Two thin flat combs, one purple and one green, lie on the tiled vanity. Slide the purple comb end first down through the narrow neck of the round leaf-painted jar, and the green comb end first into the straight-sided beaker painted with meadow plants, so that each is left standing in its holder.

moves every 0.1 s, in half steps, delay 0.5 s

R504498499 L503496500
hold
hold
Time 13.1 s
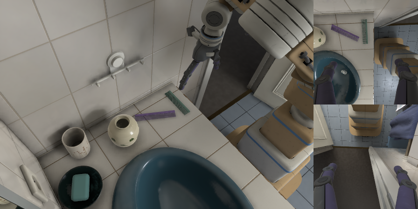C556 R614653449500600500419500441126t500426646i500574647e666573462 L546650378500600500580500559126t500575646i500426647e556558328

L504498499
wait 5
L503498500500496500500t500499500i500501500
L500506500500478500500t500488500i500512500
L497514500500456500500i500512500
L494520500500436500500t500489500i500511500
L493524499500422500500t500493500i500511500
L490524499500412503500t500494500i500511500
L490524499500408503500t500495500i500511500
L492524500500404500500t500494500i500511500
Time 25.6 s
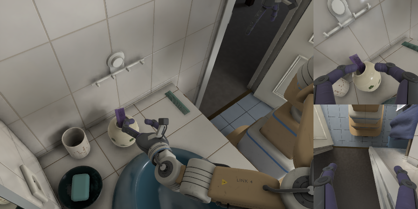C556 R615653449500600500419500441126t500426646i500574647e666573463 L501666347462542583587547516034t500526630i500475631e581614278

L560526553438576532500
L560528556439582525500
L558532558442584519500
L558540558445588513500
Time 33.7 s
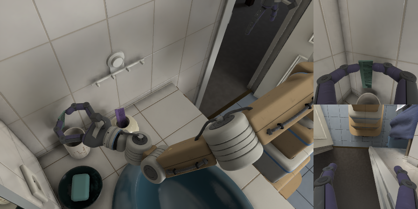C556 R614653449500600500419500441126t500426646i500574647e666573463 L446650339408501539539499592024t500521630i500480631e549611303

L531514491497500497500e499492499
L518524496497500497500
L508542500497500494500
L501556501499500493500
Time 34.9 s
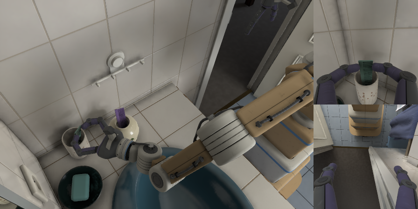C556 R614653449500600500419500441126t500426646i500574647e666573463 L454672337409512539540501592024t500521630i500480631e547617308

hold
L504494501500498500500
hold
hold
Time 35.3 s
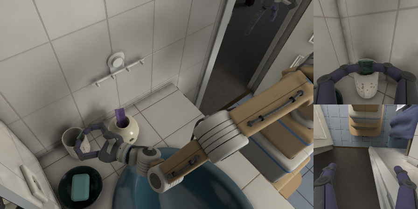C556 R614653449500600500419500441126t500426646i500574647e666573463 L453678337409515539540501592024t500521630i500480631e547621310

L504496499t500495498i500508497
L506496497t500498499i500503499
L507494499t500501500i500499500
L508492497t500504500i500497500
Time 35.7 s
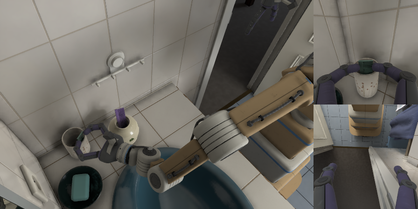C556 R614653449500600500419500441126t500426646i500574647e666573463 L453678337409515538539501592024t500521630i500480631e546620310

L520488494t500506500i500494500
L534482488t500512501i500487501
L545464483
L551446480t500506501
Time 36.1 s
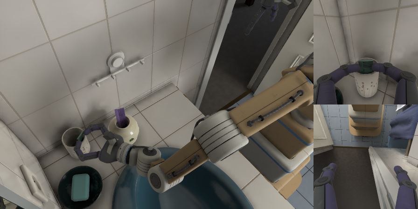C556 R614653449500600500419500441126t500426646i500574647e666573463 L454678337409515538539501592024t500521630i500480631e547620310

L548430480
Re494502494 L541422484e535434453
L528428491
L518442496
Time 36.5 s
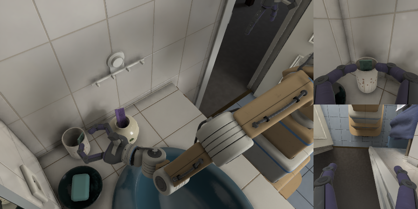C556 R614653449500600500419500441126t500426646i500574647e666573463 L459674334409515538538501592045t500532631i500470631e548615305

L511466497
hold
hold
hold
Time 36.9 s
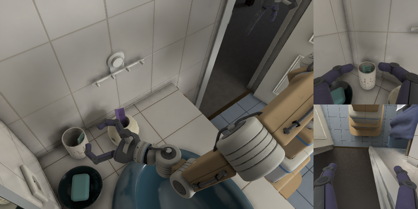C556 R614653449500600500419500441126t500426646i500574647e666573463 L467662331409515538538501592049t500533631i500467632e554605297

hold
hold
hold
hold
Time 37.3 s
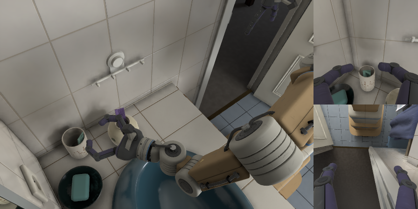C556 R614653449500600500419500441126t500426646i500574647e666573463 L468656331409515538539501592050t500533631i500467632e558599293

hold
hold
hold
hold
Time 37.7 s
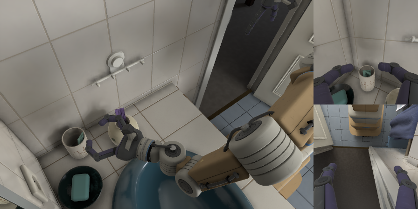C556 R614653449500600500419500441126t500426646i500574647e666573463 L468656331409515538539501592050t500533631i500467632e558599293

hold
hold
hold
hold
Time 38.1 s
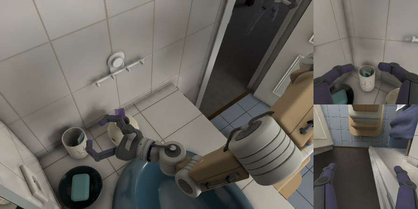C556 R614653449500600500419500441126t500426646i500574647e666573463 L468656331409515538539501592050t500533631i500467632e557599293

done
